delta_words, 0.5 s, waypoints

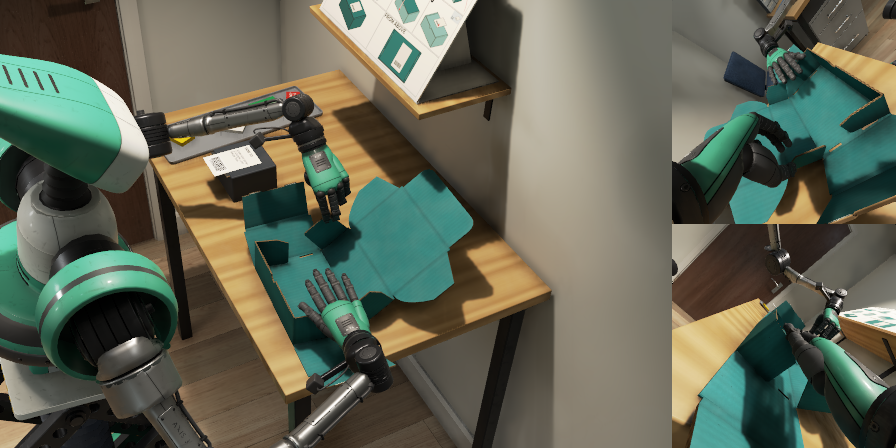R 19 1230 1090, -5 81 59, -43 -55 72, 28, tips 56 104 74, 26 141 100, 4 154 102, -17 145 97, -40 123 85. L 2 1142 1331, 17 98 7, -39 0 92, 22, tips 15 -28 125, 24 -65 125, 7 -65 126, -10 -40 66, -22 -39 60. Base. Camera 1255, 1 66 75, 100 -2 0

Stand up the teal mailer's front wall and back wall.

R right 1 down 11 away 1 tipright 2 open 9t511491505i500502497m501500500r500500500l500500500 L right 3 down 34 away 2 tipnear 1 tipleft 2 close 1t500500500i500500500m500500500l500500500 B500500500
